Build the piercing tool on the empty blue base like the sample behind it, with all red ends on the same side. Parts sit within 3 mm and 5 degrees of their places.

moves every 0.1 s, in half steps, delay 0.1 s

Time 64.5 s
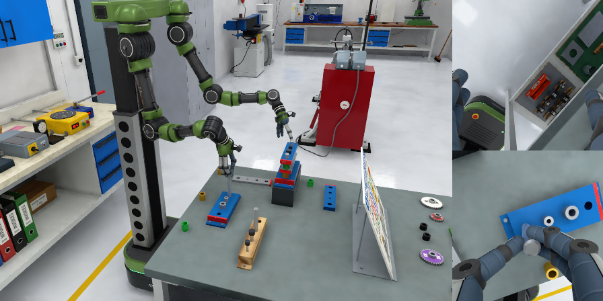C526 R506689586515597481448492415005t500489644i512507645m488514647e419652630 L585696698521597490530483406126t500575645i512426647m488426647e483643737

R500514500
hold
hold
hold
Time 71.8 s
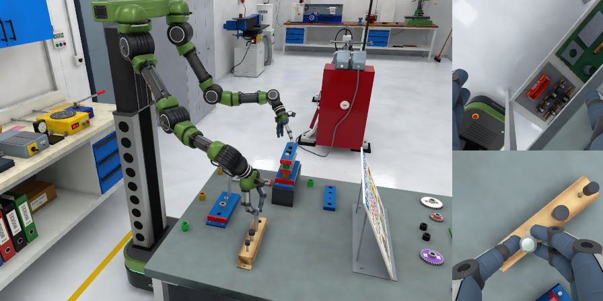C526 R530692521521594473421500438009t500486645i512511646m488512647e448627590 L585696698521597490530483406126t500575645i512426647m488426647e483643737

R498456502t500512495
R498438502t500513495i500490496m500489496
R495430506t500515493i500489495m500487495
R481432518500498500500t500516493i500488495m500486495
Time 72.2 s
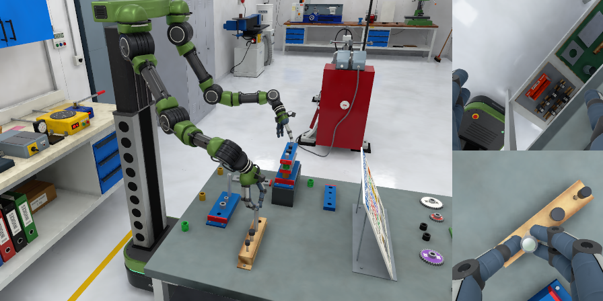C526 R530686520521594473421500438008t500487645i512511646m488512647e448628590 L585696698521597490530483406126t500575645i512426647m488426647e483643737

R465438533500494502500
R442446551502488506500m500486494
R423452569503484508500
R408472580503482508500
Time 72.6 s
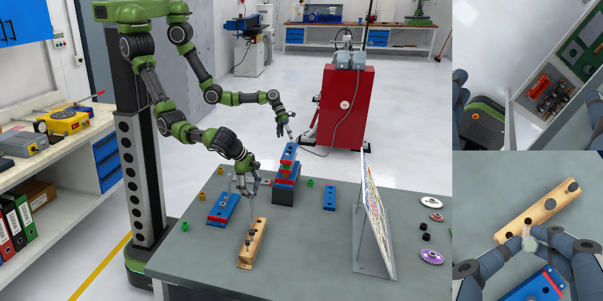C526 R524676526521594474424499435007t500487645i512511646m488512647e444632594 L585696698521597490530483406126t500575645i512426647m488426647e482643737

R399496589501482506500
R397516589500486504500
R401526587498490502500
R414530575498492502500
